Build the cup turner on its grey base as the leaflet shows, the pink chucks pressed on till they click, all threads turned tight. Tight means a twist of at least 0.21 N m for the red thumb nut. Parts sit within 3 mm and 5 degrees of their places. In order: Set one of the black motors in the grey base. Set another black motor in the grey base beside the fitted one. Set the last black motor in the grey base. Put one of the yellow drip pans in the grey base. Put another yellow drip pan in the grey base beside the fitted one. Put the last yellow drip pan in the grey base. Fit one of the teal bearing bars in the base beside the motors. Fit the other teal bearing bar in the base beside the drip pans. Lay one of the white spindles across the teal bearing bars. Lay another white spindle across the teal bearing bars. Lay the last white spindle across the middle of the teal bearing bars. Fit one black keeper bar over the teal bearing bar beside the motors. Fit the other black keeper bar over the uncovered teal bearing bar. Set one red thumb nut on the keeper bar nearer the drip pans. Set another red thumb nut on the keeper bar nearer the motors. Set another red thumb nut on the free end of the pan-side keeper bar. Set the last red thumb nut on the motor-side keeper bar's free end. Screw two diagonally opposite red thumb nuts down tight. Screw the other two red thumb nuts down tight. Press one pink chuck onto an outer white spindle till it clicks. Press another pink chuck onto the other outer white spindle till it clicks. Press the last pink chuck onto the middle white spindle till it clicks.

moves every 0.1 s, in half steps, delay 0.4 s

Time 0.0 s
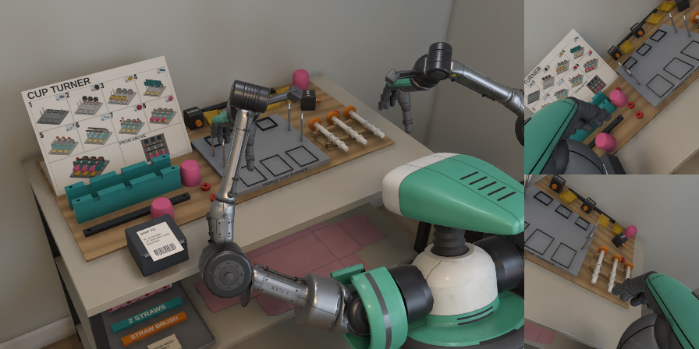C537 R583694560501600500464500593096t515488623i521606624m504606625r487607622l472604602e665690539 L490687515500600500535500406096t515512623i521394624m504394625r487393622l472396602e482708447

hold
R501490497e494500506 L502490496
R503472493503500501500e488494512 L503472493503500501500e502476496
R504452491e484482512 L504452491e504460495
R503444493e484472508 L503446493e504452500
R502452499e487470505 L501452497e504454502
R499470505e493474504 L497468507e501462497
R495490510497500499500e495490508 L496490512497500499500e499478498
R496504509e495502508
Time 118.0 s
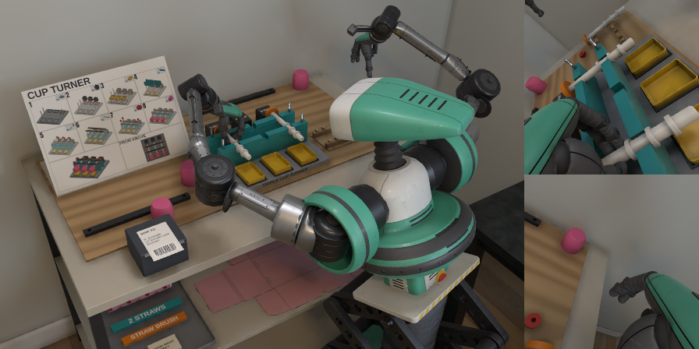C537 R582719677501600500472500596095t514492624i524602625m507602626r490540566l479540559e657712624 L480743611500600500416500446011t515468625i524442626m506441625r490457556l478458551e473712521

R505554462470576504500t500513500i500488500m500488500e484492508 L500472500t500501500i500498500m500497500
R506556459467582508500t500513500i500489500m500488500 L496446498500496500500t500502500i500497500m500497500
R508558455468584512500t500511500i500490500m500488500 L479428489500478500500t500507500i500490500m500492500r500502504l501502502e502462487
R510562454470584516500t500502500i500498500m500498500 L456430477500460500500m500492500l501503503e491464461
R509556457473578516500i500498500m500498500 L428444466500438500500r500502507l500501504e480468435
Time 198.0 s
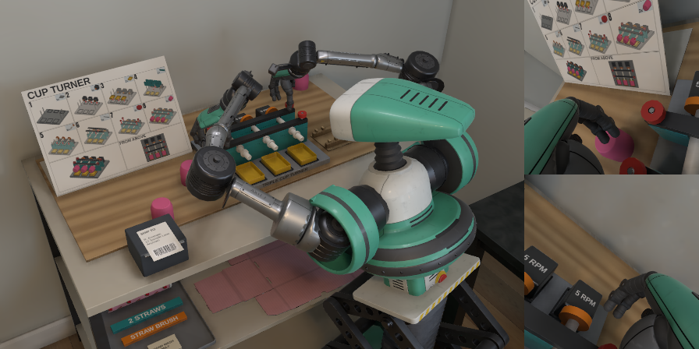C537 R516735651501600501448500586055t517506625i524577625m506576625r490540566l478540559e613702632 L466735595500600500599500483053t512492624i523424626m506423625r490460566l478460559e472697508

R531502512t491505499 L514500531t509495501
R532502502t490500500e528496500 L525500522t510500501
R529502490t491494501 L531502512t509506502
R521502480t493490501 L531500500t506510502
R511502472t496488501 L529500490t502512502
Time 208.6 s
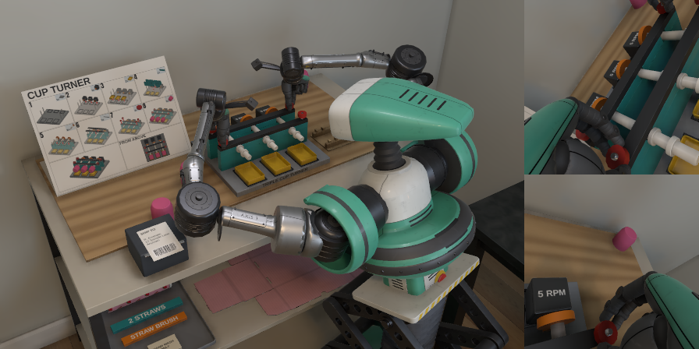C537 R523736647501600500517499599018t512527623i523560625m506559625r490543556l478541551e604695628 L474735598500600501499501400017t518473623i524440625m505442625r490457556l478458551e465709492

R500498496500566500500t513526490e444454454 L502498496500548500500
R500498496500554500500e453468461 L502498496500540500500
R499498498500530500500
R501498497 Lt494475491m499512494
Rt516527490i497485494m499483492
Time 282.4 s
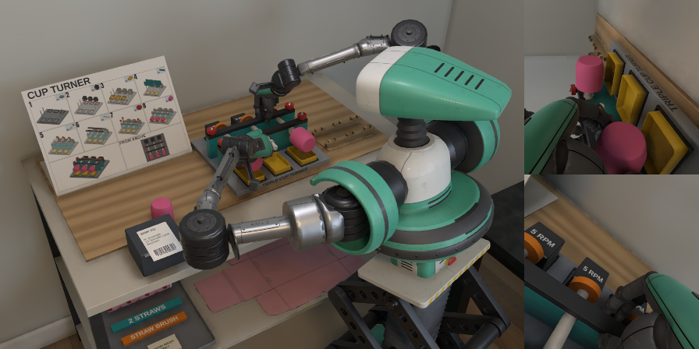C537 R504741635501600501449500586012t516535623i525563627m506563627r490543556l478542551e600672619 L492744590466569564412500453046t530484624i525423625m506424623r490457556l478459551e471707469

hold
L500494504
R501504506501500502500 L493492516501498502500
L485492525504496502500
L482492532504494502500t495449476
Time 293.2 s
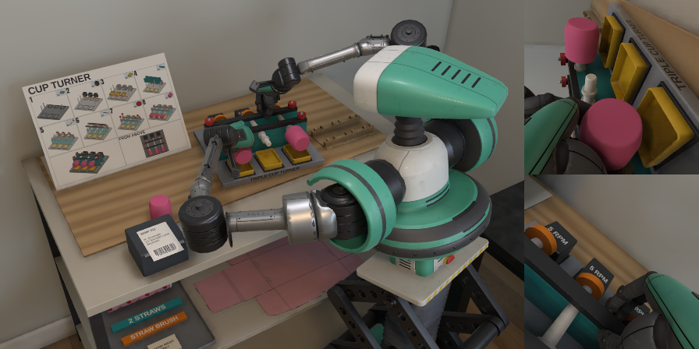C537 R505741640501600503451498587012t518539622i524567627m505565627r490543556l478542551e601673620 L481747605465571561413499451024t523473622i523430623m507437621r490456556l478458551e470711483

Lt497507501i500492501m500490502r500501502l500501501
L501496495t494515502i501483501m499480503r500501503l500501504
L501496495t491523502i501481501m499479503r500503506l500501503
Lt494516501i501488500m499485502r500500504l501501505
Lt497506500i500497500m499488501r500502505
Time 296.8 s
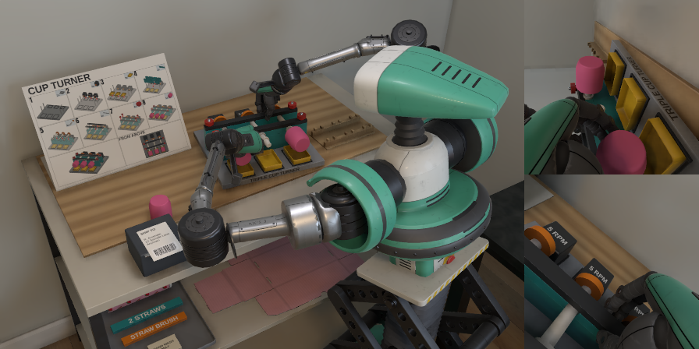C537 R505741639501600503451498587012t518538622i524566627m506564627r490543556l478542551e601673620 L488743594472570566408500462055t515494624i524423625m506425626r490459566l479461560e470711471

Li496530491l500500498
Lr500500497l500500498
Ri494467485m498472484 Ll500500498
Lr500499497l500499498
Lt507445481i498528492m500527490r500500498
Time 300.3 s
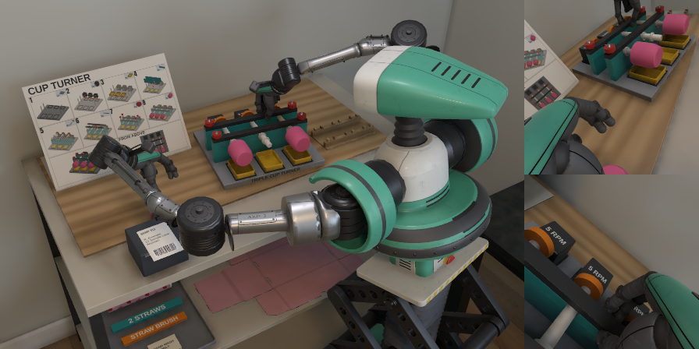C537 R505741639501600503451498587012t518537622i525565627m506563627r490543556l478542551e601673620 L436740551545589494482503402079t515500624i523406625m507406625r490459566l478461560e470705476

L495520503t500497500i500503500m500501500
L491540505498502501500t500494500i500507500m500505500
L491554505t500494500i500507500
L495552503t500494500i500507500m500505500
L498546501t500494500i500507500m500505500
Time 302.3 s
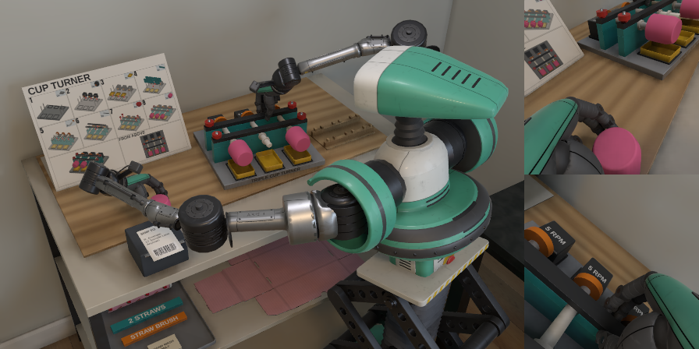C537 R505741639501600503451498587012t519537622i525566627m508564627r490543556l478542551e601673620 L432755550549587493485500401050t515486624i525422625m506421625r490459562l479460555e470710482

hold
hold
L501500497r499499498l500499498
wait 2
L502470499e496482498
L502440499
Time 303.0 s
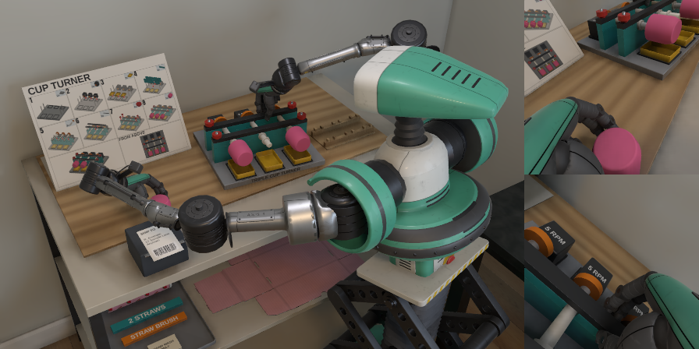C537 R505741639501600503451498587012t519537622i525566627m508564627r490543556l478542551e601673620 L432755550549587493485500401049t515486624i525422625m505421625r490459557l478459552e470710482

L504412502
L510408505502502503500
L534412517509510515500
L564426529517516529500
L593448542527522542500e510486419
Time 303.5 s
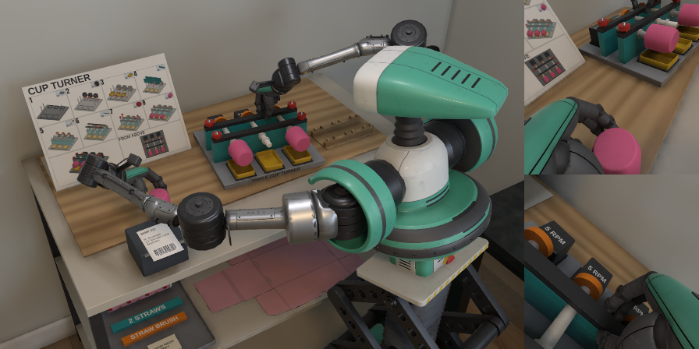C537 R505741639501600503451498587012t519537622i525566627m508564627r490543556l478542551e601673620 L433743550549587493485500401049t515486624i525422625m505421625r490458556l478458551e469706480

L610466551533526548500e513492425
Rt505546466m497473486 L616478554535528551500e515496435
L619480555535528551500
L616480554539528549500
L615482552543528544500
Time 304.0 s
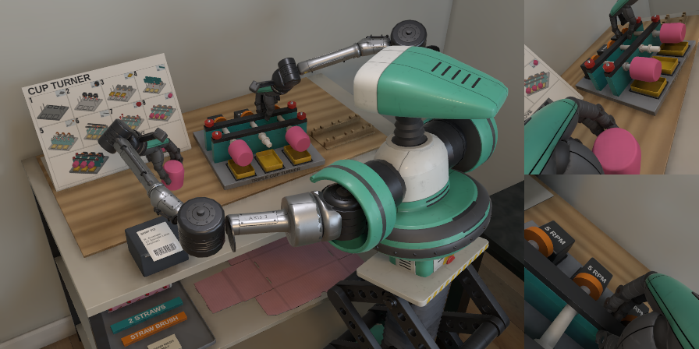C537 R505741639501600503451498587012t519537622i525566627m508564627r490543556l478542551e601673620 L448729558523597503470510405049t515486624i525422625m505421625r490458556l478458551e471701466

L612484551547528539500
L612486551551528535500
L611486553555528533500e504506488
L611488553557530529500i496531491m500528490r500499500
L609488554557530529500
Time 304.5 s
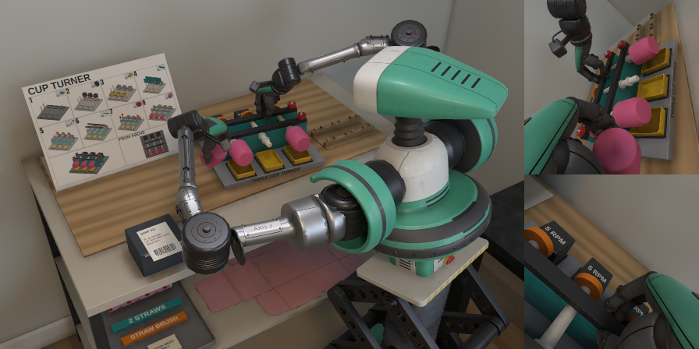C537 R505741639501600503451498587012t519537622i525566627m507564628r490543556l478542551e601673620 L476724573488593535442522422049t515486624i525422625m505421625r490458556l478458551e474702457

L605498551556528527500
L586524542546522522500
L562558530533518515500
L533584515519510508500
L510592505e502534508
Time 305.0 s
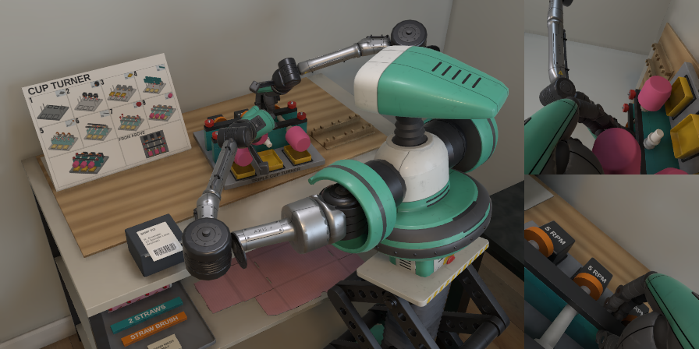C537 R505741639501600503451498587012t519537622i525566627m507564628r490543556l478542551e601673620 L503720587480561577419534453049t515486624i524422625m505421625r490457556l478458551e473705458

L503584501
L500568500
L500542500
hold
hold
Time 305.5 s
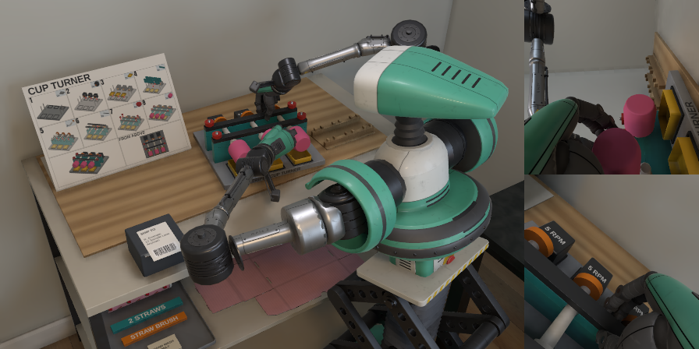C537 R505741639501600503451498587012t519537622i525566627m507564628r490543556l478542551e601673620 L511738592483547587413534465049t515486624i524422625m505421625r490457556l478458551e473714462

hold
L499498503501498502500
L500498507e493480511
L498498513503498501500
L496500516
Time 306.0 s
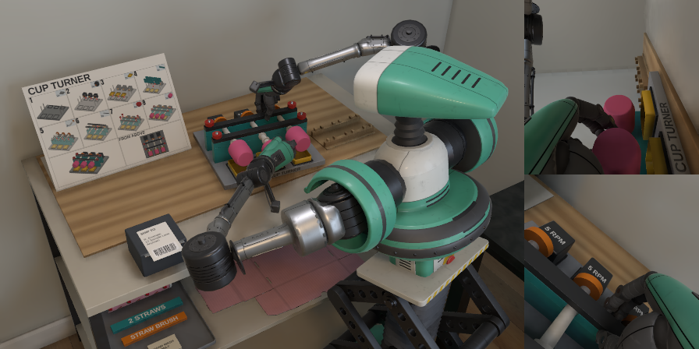C537 R505741639501600503451498587012t519537622i525566627m507564628r490543556l478542551e601673620 L511744592483547587413534464049t515486624i524422625m505421625r490457556l478458551e474718462

L492500519
L492498519500498500500
L496498512e499506510
Le500506500
hold
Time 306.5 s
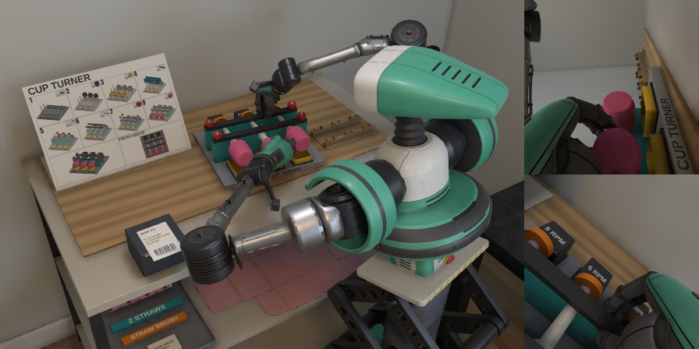C537 R505741639501600503451498587012t519537622i525566627m507564628r490543556l478542551e601673620 L510744595482546587413534464049t515486624i524422625m505421625r490457556l478458551e472716466

hold
hold
L496498512
L491498524
L489500525501502502500
L491500520501504502500
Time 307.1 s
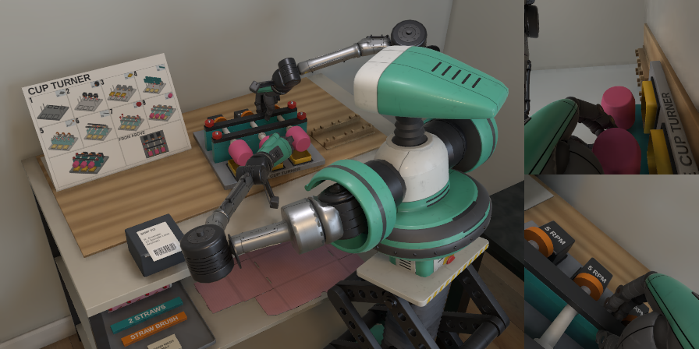C537 R505741639501600503451498587012t519537622i525566627m507564628r490543556l478542551e601673620 L510744597481546587414534463049t515486624i524422625m505421625r490457556l478458551e472717467

R502498496 L490500515500506500500
R504498491 L490498518500506500500
R504498488t506546464i493465484 L488500523500506500500
R505498485 L488500526503504501500
Rt504540473i493463483m497467480 L488500526503502501500
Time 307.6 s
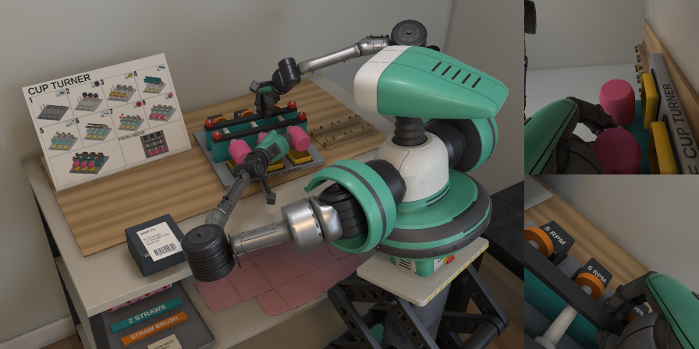C537 R505741639501600503451498587012t519538622i526566627m507564628r490543556l478542551e601673620 L508743601482546587413534465049t516486624i524422625m506421625r490457556l478458551e473723470

hold
hold
hold
hold
hold
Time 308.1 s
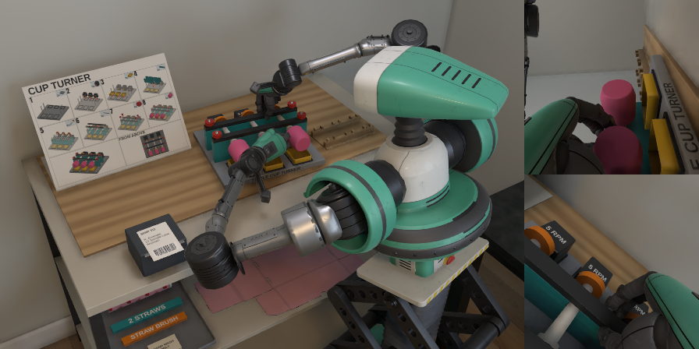C537 R505741639501600504452497587012t519541621i525569628m507567628r490543556l478542551e601673620 L507743602487546588411534469049t520486624i524421625m506422624r490457556l478458551e474726471

R500498488 L495502510503496501500
R498498492 L500502500503492501500
R497498495 L505502492501490502500
L506500487500492500500e487452494
R500498496 L506498487e491462493
R500498496t504542471i494465484m497469482 L504500491502498499500t506445475i497530491e497484495
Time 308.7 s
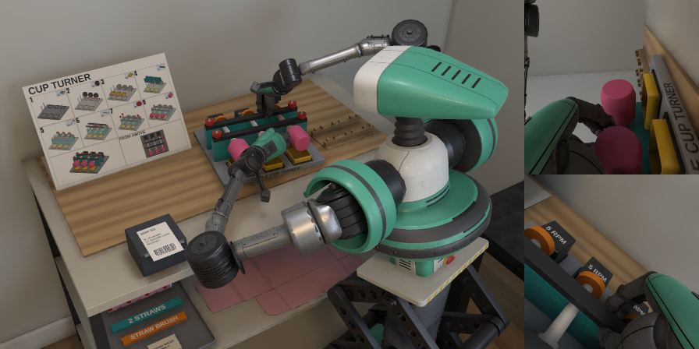C537 R505741640501600504452497588012t519540621i525568627m507566628r490543556l478542551e601673620 L507743602486546588412534468049t520486624i524421625m506422624r490457556l478458551e474725471

Le501496497
hold
L501498495
hold
Lt508445475
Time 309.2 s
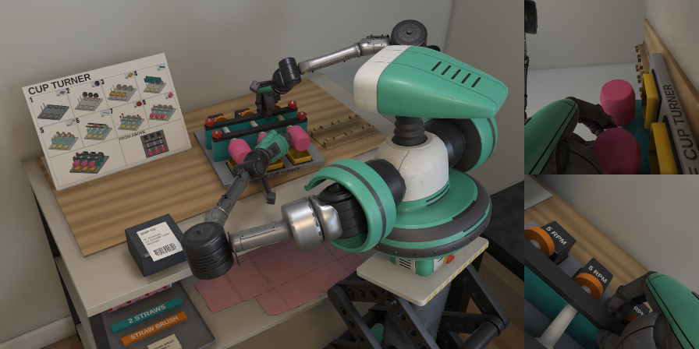C537 R505741640501600503451498587012t518538622i524566627m507564627r490543556l478542551e601673620 L508744601481545587413534464049t516486624i524421625m505421625r490457556l478458551e472719470

L502500492
hold
Rm497471483 L502500492
hold
hold
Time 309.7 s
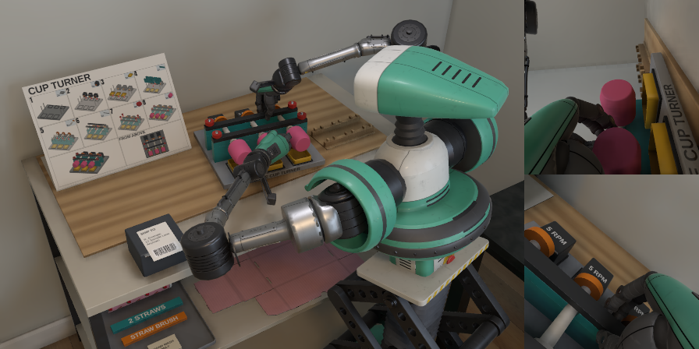C537 R505741639501600503451498587012t518537622i524566627m507564627r490543556l478542551e601673620 L508743600481545587413534464049t517486624i524421625m505422625r490457556l478458551e472719470

L501500497t505455485i497523495m500522493
L498500501t502484498i499508499m500508499
Lt499500500i500499500m500499500
Lt499501500
Lt499501500i500498500m500498500
Lt500501500i500498500m500498500
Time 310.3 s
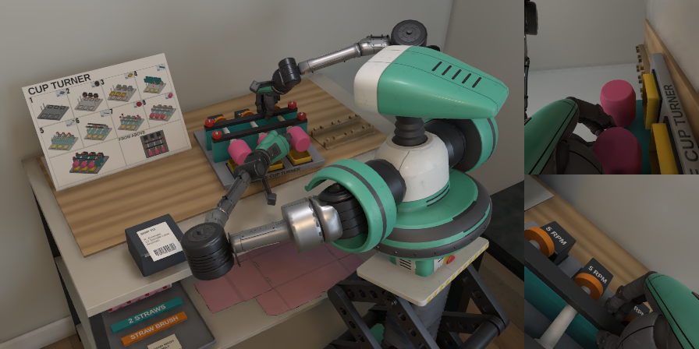C537 R505741639501600503451498587012t519537622i524566627m507564627r490543556l478542551e601673620 L508743600481545587413534464051t518487625i524421625m505421625r490457556l478458551e472719470

L499498498t500504499i500495500m500495500r500501501l500501501
Rt504544470i494467485 L501496495t499509499i500490500m501489500r500503503
L510486473t499509500i500489500m501488500r500502506l500501504
L514472450t498505500i500494500m501493500r500501506l501502505
L504452432t499500500i499500500m500499500l501501505
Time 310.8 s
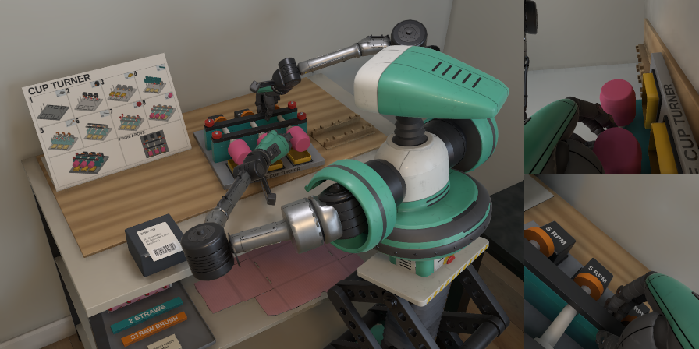C537 R505741639501600503451498587012t519537622i524566627m507564627r490543556l478542551e601673620 L508743600481545587413535464061t517492624i524416626m505416625r490458557l478459551e472719470

L489436427i500502500m500503500r500500502
L473420428i500502500r500500502l500500503
L460408429r500500502
R500498496500496500500 L452400431r500500502
R499498494500492500500 L453402433501502502500
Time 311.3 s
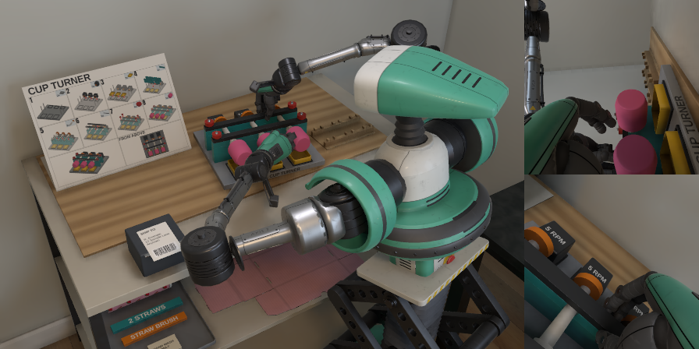C537 R505741639501600503451498587012t519537622i526565627m508564627r490543556l478542551e601673620 L508733586481545587414535463074t515497624i524409626m506409625r490460564l479461557e474713457

R498498492500492500500 L459416443
R497498490500492500500 L469436456
R496498489500490500500 L480464475
R496498489501490502500t504544469m497472484
R495498487499490503500 L499498498
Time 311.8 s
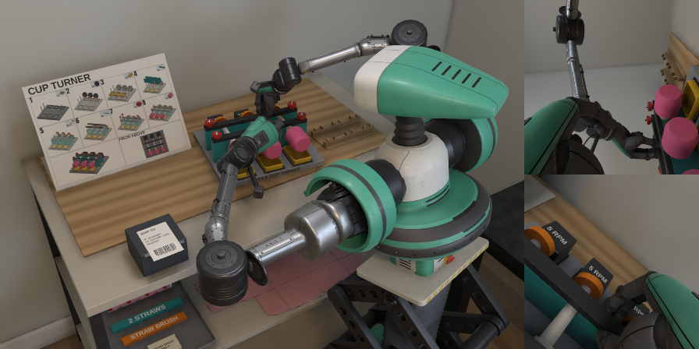C537 R505741639501600503449498586012t519537622i526566627m508563627r490543556l478542551e601673620 L497711571481545587413534464073t515497624i524410626m506410625r490460566l478461559e484702438

R493498485498490501500
R493498485500488500500
R494498483500488500500
R493498481500488500500
R491498482498490501500
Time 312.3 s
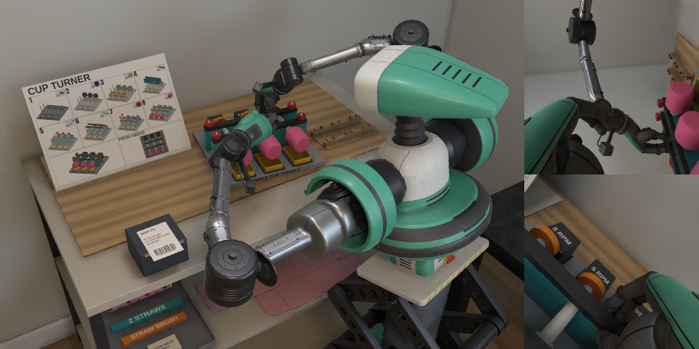C537 R505741638501600503444498583012t520537622i525566627m506563627r490543556l478542551e602673621 L495708569481545588413534464073t515497624i524410626m506410625r490460566l478461559e486700436

R492496484498492501500
Rt502544469i494465484m499474485
R493498485500494500500
hold
hold
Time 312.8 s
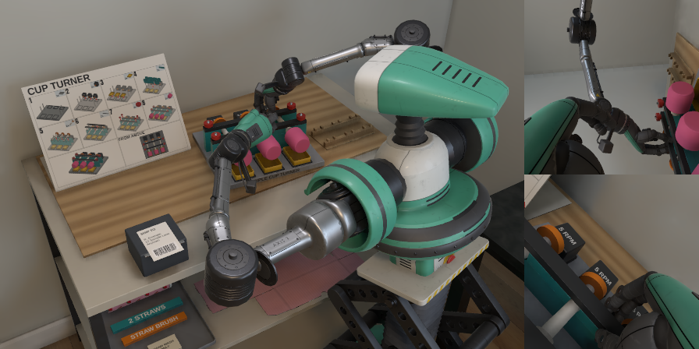C537 R504741638501600503440498580012t521538622i525567627m506562627r490543556l478542551e603674621 L496708569481545587413534464073t515497624i524410626m506410625r490460566l478461559e486700436

hold
hold
L498498497
hold
hold
hold
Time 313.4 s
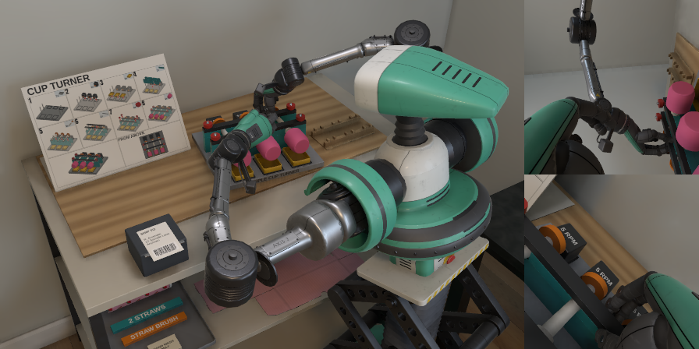C537 R504741637501600503438498579012t520538622i523567627m505562627r490543556l478542551e603674621 L495708569481545588413534464073t515497624i524410626m506410625r490460566l478461559e486700436

R498496492500516500500t499525488i498481494m500486494
R498496492500530500500t499500500i500499500m500499500
R499496494500526500500t500499500i500501500m500501500
Rt501499500i500502500m500500499
Rt502499500i500502500m500500499
R499498498t501498500i499502500m500500499 L502500499
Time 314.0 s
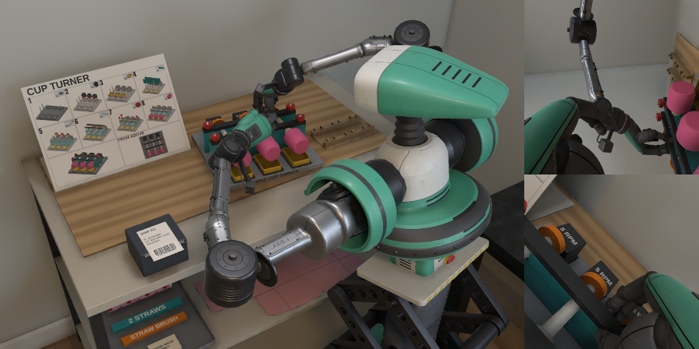C537 R504741636501600503447498585014t519537622i523567627m506564628r490543556l478542551e600673620 L495708569481545588413534464073t515497624i524410626m506410625r490460566l478461559e486700436

Rt499491501i499504499m500505498r500499504l500499502
R499494498500496500500t497488501i500504498m500508497l501497503
R502472499500482500500t496490501i501502498r500498507l501498505
R503442501500470500500t497494501i501500499m501502499l500499503
R504410502500476500500t498497501m501499500r500501503l500500502
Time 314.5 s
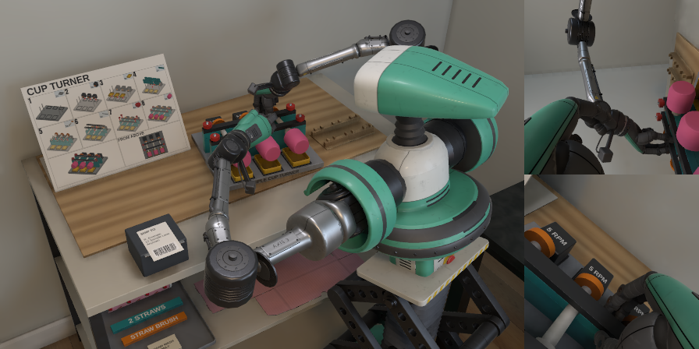C537 R503741636501600503451498587020t520534623i523571628m506567628r490543556l478542551e599673619 L495708568481545588413534464073t515497624i524410626m506410625r490460566l478461559e486699435

R504388502500488500500r500500502l500500502
R503376501r500500502e512460481
R502374499t499500500r500499502l501500502e507460477
R500390500i500499500e499468479
R500418500e497478483
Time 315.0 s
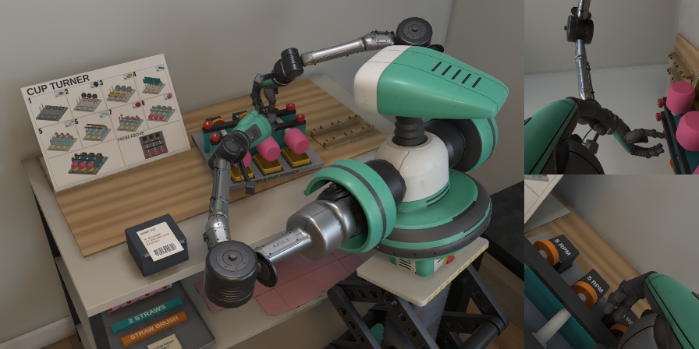C537 R504728636501600503438498578036t516522624i524573625m506573625r490541563l478539557e605669619 L495708568481545588413534464073t515497624i524410626m506410625r490460566l478461559e486699436

R500454500l500500501
hold
R500498500
hold
hold
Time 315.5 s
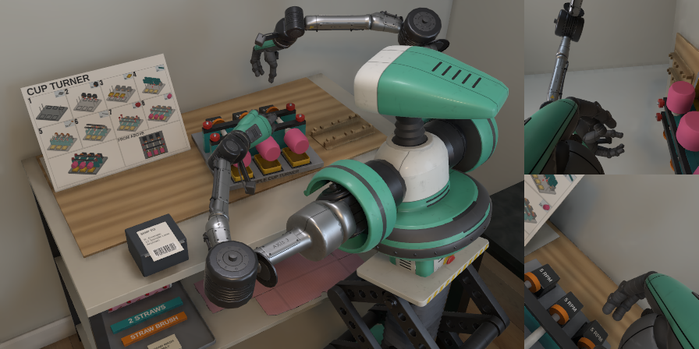C537 R504702636501600503438498578036t515521624i524572625m507573625r490540566l479539559e605662615 L495708568481544588413534464073t515497624i524410626m506410625r490460566l478461559e486700436

hold
hold
hold
hold
hold
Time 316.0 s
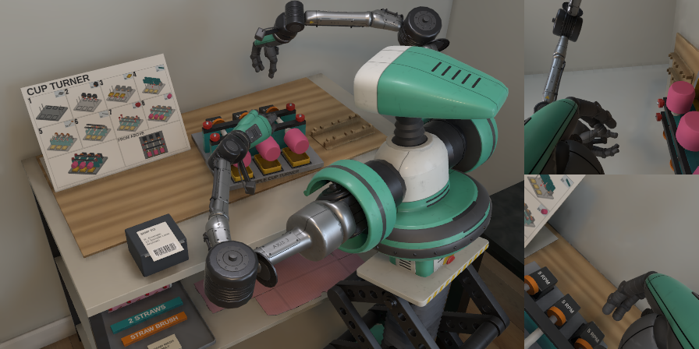C537 R504701636501600503438498578036t515521624i524572625m507573625r490540566l478539560e605662615 L495708568481545588413534464073t515497624i524410626m506410625r490460566l478461559e486700436

hold
hold
hold
hold
hold
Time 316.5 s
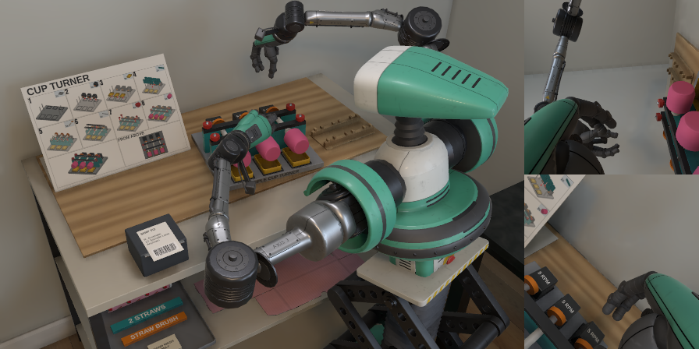C537 R504701636501600503438498578036t515521624i524572625m507573625r490540566l478539560e605662615 L495708568481545588413534464073t515497624i524410626m506410625r490460566l478461559e486700436

done
